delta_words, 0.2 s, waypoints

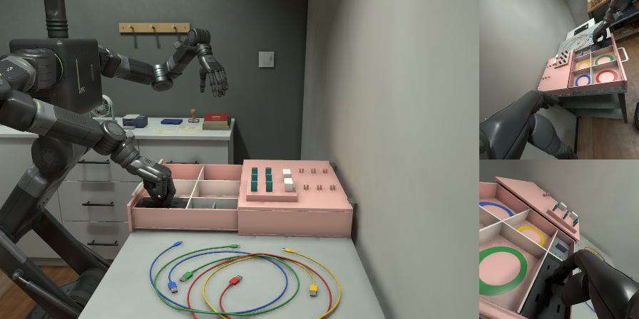R -210 454 1036, 13 99 1, 99 -12 -9, 1, tips 15 37 123, 24 53 125, 7 54 125, -10 43 56, -22 42 51. L -115 238 1583, 0 100 0, -53 0 85, 96, tips 15 12 123, 21 -106 124, 4 -106 125, -13 -107 122, -28 -104 102. Base. Camera 1324, 0 31 95, 100 0 0

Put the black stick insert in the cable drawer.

R down 12 tipaway 1 close 1t502517493i498492496m499492496r500500500l501499501 L left 1 tipaway 0 B500500500
